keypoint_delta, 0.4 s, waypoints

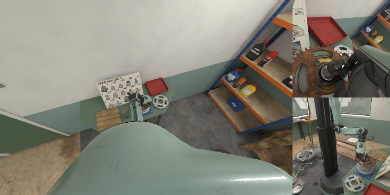R -15 852 460, -7 100 -6, 78 9 62, 0, tips 23 41 129, 25 68 131, 8 52 82, -13 49 73. Base. Head -14 58. Camera 993, 0 84 54, 100 0 0

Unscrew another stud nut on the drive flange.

R497500504516500494499500497t501510495i502492496m500500495r500501496
